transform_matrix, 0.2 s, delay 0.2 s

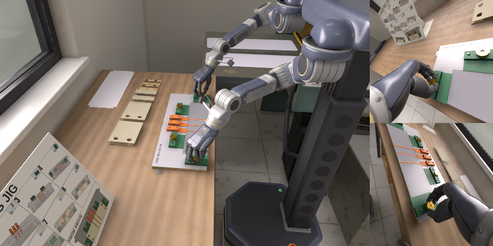R 417 -227 865, -1 1 -100, 75 66 0, 15, tips 10 32 123, 24 60 125, 5 63 125, -10 43 56, -22 42 51. L 420 228 865, 0 0 -100, -75 -66 0, 12, tips 21 -34 123, 25 -60 125, 4 -62 125, -10 -43 56, -22 -42 51. Base. Camera 397 978 1578, 7 -80 -60, -100 -9 1
right matrix: -0.658 0.753 -0.007 0.417 0.753 0.658 0.012 -0.227 0.013 0.003 -1.000 0.865; gripper: 0.015; thumb: 0.010 0.032 0.123; index: 0.024 0.060 0.125; middle: 0.005 0.063 0.125; ring: -0.010 0.043 0.056; little: -0.022 0.042 0.051
left matrix: 0.661 -0.750 -0.002 0.420 -0.750 -0.661 0.001 0.228 -0.002 0.001 -1.000 0.865; gripper: 0.012; thumb: 0.021 -0.034 0.123; index: 0.025 -0.060 0.125; middle: 0.004 -0.062 0.125; ring: -0.010 -0.043 0.056; little: -0.022 -0.042 0.051
base: 0.000 0.000 0.000

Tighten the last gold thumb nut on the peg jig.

right matrix: -0.361 0.933 -0.003 0.419 0.933 0.361 0.005 -0.229 0.006 -0.001 -1.000 0.865; gripper: 0.000; thumb: 0.024 0.062 0.110; index: 0.021 0.047 0.119; middle: 0.005 0.047 0.118; little: -0.021 0.042 0.051
left matrix: 0.373 -0.928 0.000 0.418 -0.928 -0.373 -0.003 0.229 0.003 0.001 -1.000 0.865; gripper: 0.000; thumb: 0.008 -0.062 0.111; index: 0.021 -0.048 0.120; middle: 0.006 -0.046 0.118; little: -0.021 -0.042 0.051
